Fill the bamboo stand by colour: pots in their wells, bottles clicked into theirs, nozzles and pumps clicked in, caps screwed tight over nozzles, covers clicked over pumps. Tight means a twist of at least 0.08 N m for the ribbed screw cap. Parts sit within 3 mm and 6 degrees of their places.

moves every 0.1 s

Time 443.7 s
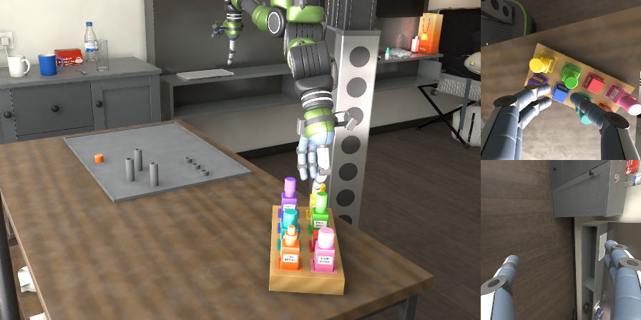C521 R483586794467577554459436566126t500425646i512574647m488574647e539549704 L539603502499600509522509403030t500524645i512476646m488478647e543550600

L440498548500520500500t500501500
L438506549500520500500
L438508549500520501500
L438509548500520501500
L438509548500521501500
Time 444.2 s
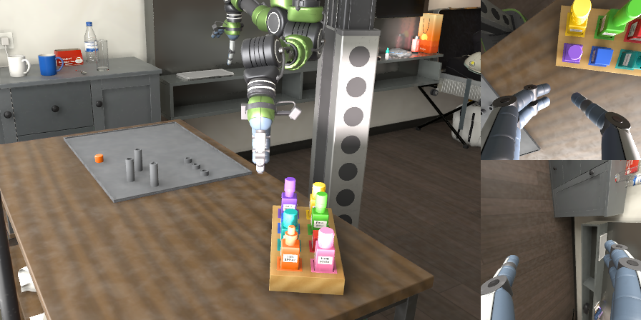C521 R483586794467577554459437566126t500425646i512574647m488574647e539549704 L512604523503600508492508401031t500524645i512476646m488476647e546550615

L438509548500521501500
L438509549500520501500
L437509549500520502500
L437509549501520502500
L437509549501520501500
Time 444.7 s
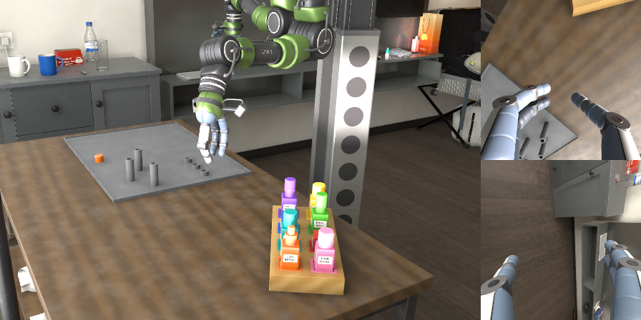C521 R483586794467577554459437566126t500425646i512574647m488574647e539549704 L484608544505600506462507408031t500524645i512476646m488476647e550550617

L437509549501520501500
L437509549500520501500
L437509548500521502500
L437509548501521502500
L437509549501520502500
